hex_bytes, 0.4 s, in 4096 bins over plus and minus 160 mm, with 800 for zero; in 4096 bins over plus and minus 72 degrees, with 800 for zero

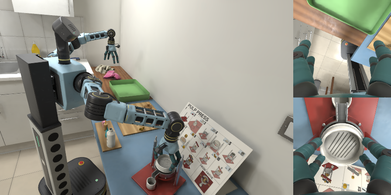R 148 598 557, 0 100 1, -71 -1 70, 71, tips 19 -44 131, 19 44 131, -19 44 131, -19 -43 131. L -273 376 1425, 0 100 0, 75 0 -66, 112, tips 19 66 131, 19 -66 131, -19 -66 131, -19 66 131. Base. Camera 1508, 4 45 89, 100 -10 0

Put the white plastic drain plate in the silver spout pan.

8007F98458008008007E7800800800800800800800800800800800800800800800800800800000800800800800800800800800800800800800800800800
